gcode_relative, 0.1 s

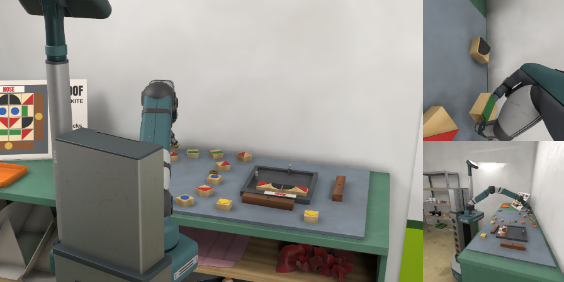R 712 373 54, 38 -21 -90, 49 87 0, 22, tips 16 21 124, 16 71 125, 7 44 66. Base. Camera -1081 -833 821, 82 47 -33, 51 -86 2

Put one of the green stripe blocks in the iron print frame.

G91 G1 X-1.9 Y-20.0 Z13.8 A0.0 B-0.1 C-1.3 S7.5
